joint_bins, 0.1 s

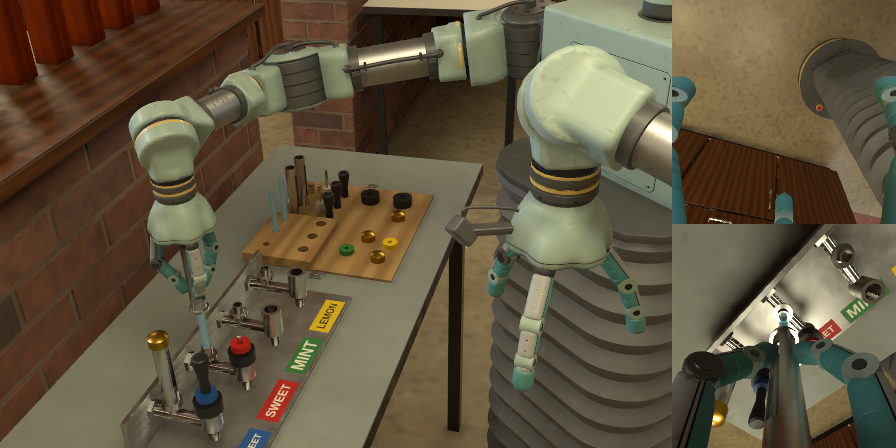R joints 81 36 -77 69 -139 117 27, 605 -287 197, -1 0 -100, -83 56 1, 16, tips 0 -15 146, 14 8 146, -14 8 146. L joints 102 48 -79 121 -119 129 -60, 399 214 354, 0 0 -100, 0 -100 0, 142, tips 0 82 147, 71 -41 147, -71 -41 147. Torso joints 461. Base. Camera 862 665 849, -40 -76 -51, -87 50 -6

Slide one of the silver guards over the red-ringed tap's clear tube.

123 127 129 127 128 123 130 1 128 128 128 128 128 128 128 128 128 128 128 128 128 128 128 128 255 128 128 128 128 128 128 128 128 128 128 128 128 128
